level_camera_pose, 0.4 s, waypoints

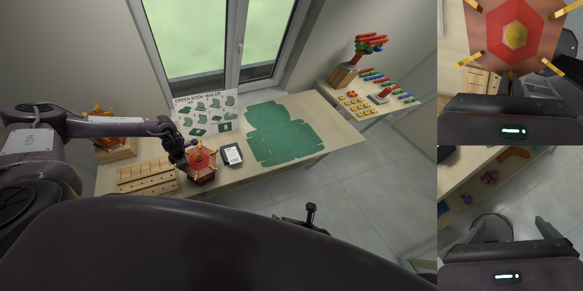R 293 686 48, 7 94 33, 97 0 -22, 110. L -178 687 302, 0 100 0, 46 0 -89, 7. Base. Camera 875, 0 85 52, 100 0 0
R573671262507594533597500478110 L455672325500600500546500411007 B500500500

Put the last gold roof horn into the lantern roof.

L455674325500600500546500411000
